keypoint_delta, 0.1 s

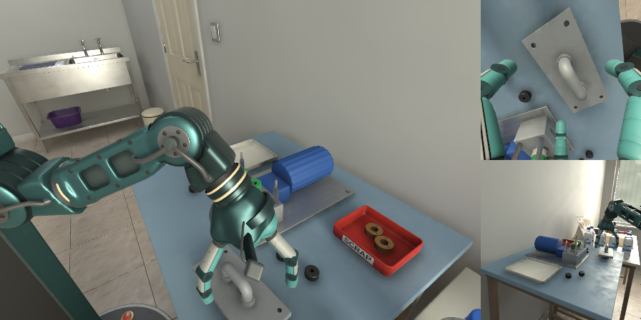R -14 361 253, 0 100 0, -93 0 37, 132, tips 0 -74 152, 65 37 152, -64 37 152. Base. Camera 435, -3 52 85, 100 6 0

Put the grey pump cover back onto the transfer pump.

R500512500500500500500501500t500500500i500499500m500500500 B500500500
